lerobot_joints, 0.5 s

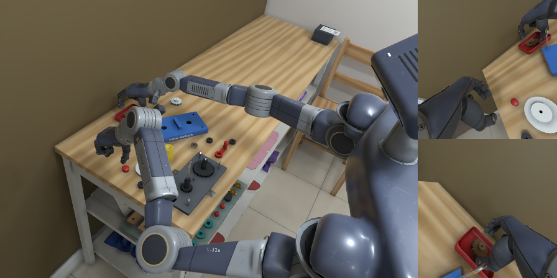R joints 17 77 -76 18 86 -31 -17, 812 -253 42, 25 4 -97, 95 16 26, 57, tips 16 11 125, 24 83 125, 6 83 125, -10 40 61, -22 39 56. L joints 5 69 -54 62 31 -79 37, 663 22 106, 0 0 -100, -100 9 0, 39, tips 15 -20 124, 24 -73 125, 6 -74 125, -10 -40 66, -22 -39 59. Torso joints 501. Base. Camera 212 556 820, 24 -71 -66, -89 -43 15
{"right_j1.pos": 17.4, "right_j2.pos": 77.2, "right_j3.pos": -76.0, "right_j4.pos": 18.4, "right_j5.pos": 86.2, "right_j6.pos": -31.1, "right_j7.pos": -17.4, "right_grip.pos": 60, "right_thumb_x.pos": 15.5, "right_thumb_y.pos": 10.6, "right_thumb_z.pos": 124.6, "right_index_x.pos": 24.1, "right_index_y.pos": 83.1, "right_index_z.pos": 125.4, "right_middle_x.pos": 6.3, "right_middle_y.pos": 83.0, "right_middle_z.pos": 125.2, "right_ring_x.pos": -10.0, "right_ring_y.pos": 40.1, "right_ring_z.pos": 61.2, "right_little_x.pos": -21.6, "right_little_y.pos": 39.1, "right_little_z.pos": 55.6, "left_j1.pos": 5.3, "left_j2.pos": 69.5, "left_j3.pos": -53.6, "left_j4.pos": 61.9, "left_j5.pos": 30.6, "left_j6.pos": -78.9, "left_j7.pos": 36.6, "left_grip.pos": 40, "left_thumb_x.pos": 14.6, "left_thumb_y.pos": -20.0, "left_thumb_z.pos": 124.0, "left_index_x.pos": 24.2, "left_index_y.pos": -73.4, "left_index_z.pos": 125.4, "left_middle_x.pos": 5.9, "left_middle_y.pos": -73.7, "left_middle_z.pos": 125.5, "left_ring_x.pos": -9.9, "left_ring_y.pos": -40.1, "left_ring_z.pos": 65.8, "left_little_x.pos": -21.5, "left_little_y.pos": -38.8, "left_little_z.pos": 59.4, "t1.pos": 501.3, "forward.pos": 0.0, "left.pos": 0.0, "turn_left.pos": 0.0}

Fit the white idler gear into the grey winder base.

{"right_j1.pos": 25.8, "right_j2.pos": 79.9, "right_j3.pos": -81.0, "right_j4.pos": 28.0, "right_j5.pos": 80.2, "right_j6.pos": -36.9, "right_j7.pos": -3.3, "right_grip.pos": 61, "right_thumb_x.pos": 14.6, "right_thumb_y.pos": 9.6, "right_thumb_z.pos": 124.6, "right_index_x.pos": 24.1, "right_index_y.pos": 83.6, "right_index_z.pos": 125.4, "right_middle_x.pos": 6.3, "right_middle_y.pos": 83.3, "right_middle_z.pos": 125.2, "right_ring_x.pos": -9.9, "right_ring_y.pos": 40.1, "right_ring_z.pos": 64.7, "right_little_x.pos": -21.3, "right_little_y.pos": 38.7, "right_little_z.pos": 59.6, "left_j1.pos": 5.3, "left_j2.pos": 69.5, "left_j3.pos": -53.6, "left_j4.pos": 61.9, "left_j5.pos": 30.5, "left_j6.pos": -78.9, "left_j7.pos": 36.6, "left_grip.pos": 40, "left_thumb_x.pos": 14.7, "left_thumb_y.pos": -20.0, "left_thumb_z.pos": 124.0, "left_index_x.pos": 24.2, "left_index_y.pos": -73.4, "left_index_z.pos": 125.4, "left_middle_x.pos": 5.9, "left_middle_y.pos": -73.7, "left_middle_z.pos": 125.5, "left_ring_x.pos": -10.0, "left_ring_y.pos": -40.2, "left_ring_z.pos": 65.0, "left_little_x.pos": -20.8, "left_little_y.pos": -38.9, "left_little_z.pos": 58.8, "t1.pos": 501.6, "forward.pos": 0.0, "left.pos": -0.1, "turn_left.pos": 0.0}
